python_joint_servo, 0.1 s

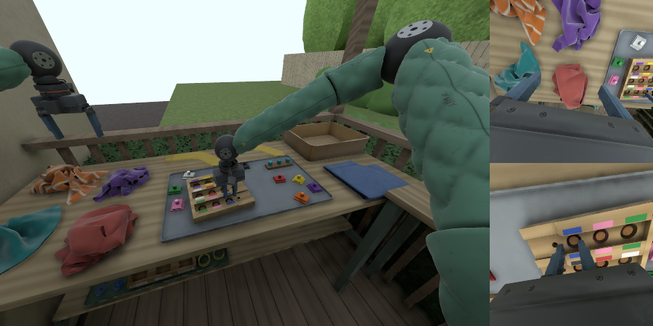R joints 122 25 -128 118 -72 57 63, 639 -32 859, 0 0 -100, -26 96 0, 26. L joints 116 63 -98 99 104 -103 37, 739 451 1107, 0 0 -100, 0 -100 0, 110. Torso joints 531. Camera 146 -11 1315, 84 -14 -53, -16 -99 0
right.servo_j([2.128, 0.437, -2.242, 2.058, -1.263, 1.001, 1.093])
right.gripper.move(0.026)
left.servo_j([2.024, 1.101, -1.715, 1.726, 1.812, -1.795, 0.637])
left.gripper.move(0.110)
torso.move(0.531)

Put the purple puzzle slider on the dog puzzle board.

right.servo_j([2.132, 0.510, -2.233, 2.075, -1.275, 1.045, 0.948])
